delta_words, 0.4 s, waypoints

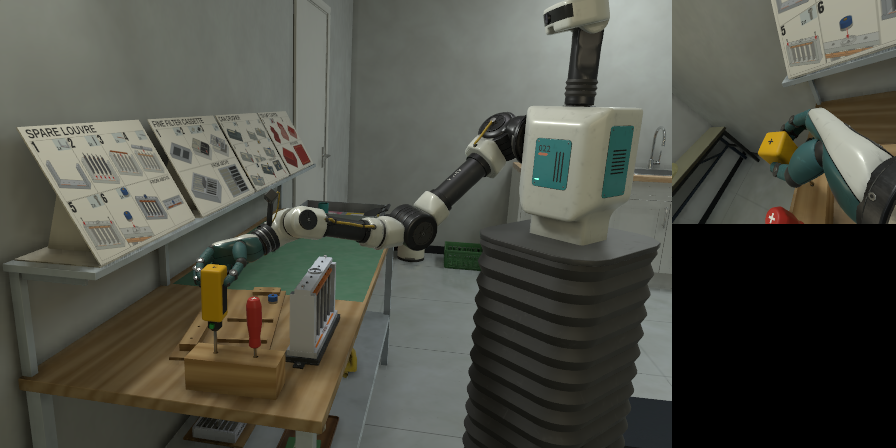R -232 352 970, -12 44 -89, -99 0 14, 36, tips 15 21 124, 24 72 125, 6 72 125, -10 41 59, -19 35 60. Base. Camera 580, 1 23 97, 100 -2 0

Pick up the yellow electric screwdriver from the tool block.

R right 21 up 77 away 15 tipaway 0 close 15t505538485i498479494m500480493r500500499l501500500 B500500500
